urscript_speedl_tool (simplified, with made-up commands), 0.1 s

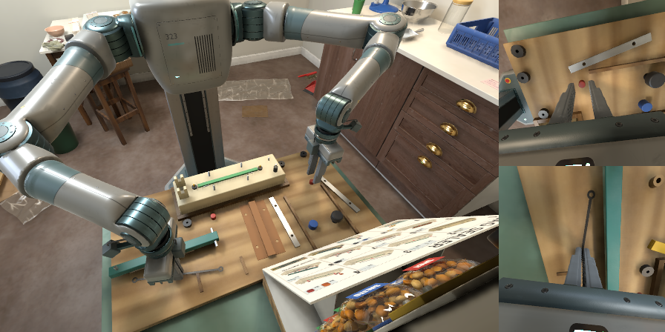R -183 658 234, 2 100 0, -12 0 99, 4. L 215 631 541, 0 100 0, 34 0 -94, 30. Base. Camera 688, 0 73 68, 100 0 0

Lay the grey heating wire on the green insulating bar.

right: speedl(in_tool([-0.029, 0.037, -0.142, -0.01, 0.02, -0.05]), a=5)
right: rq_move(245)
left: speedl(in_tool([0.000, 0.000, 0.000, 0.00, 0.00, 0.00]), a=5)
left: rq_move(196)
set_base([0.000, 0.000, 0.00])
